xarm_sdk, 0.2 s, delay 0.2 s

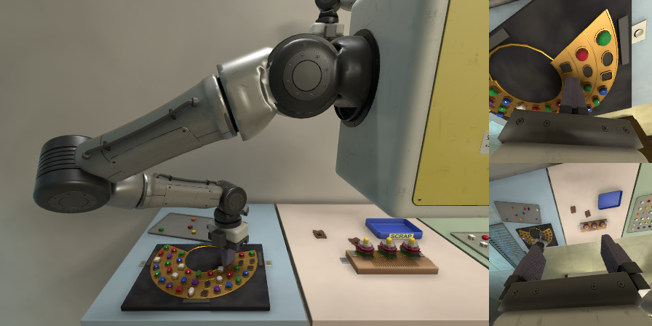R 525 46 569, 0 0 -100, 0 -100 0, 94. L 253 345 40, 0 0 -100, -59 -80 0, 0. Camera -340 317 456, 97 -2 -25, -2 -100 1
right.set_servo_cartesian([525.2, 45.8, 569.1, -180.0, 0.0, 0.0])
right.set_gripper_position(850)
left.set_servo_cartesian([252.5, 345.2, 40.5, -179.9, -0.2, -36.4])
left.set_gripper_position(0)

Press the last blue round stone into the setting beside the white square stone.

right.set_servo_cartesian([525.2, 45.6, 569.0, -180.0, 0.0, 0.0])
left.set_servo_cartesian([252.6, 345.2, 25.3, -179.9, -0.2, -36.4])
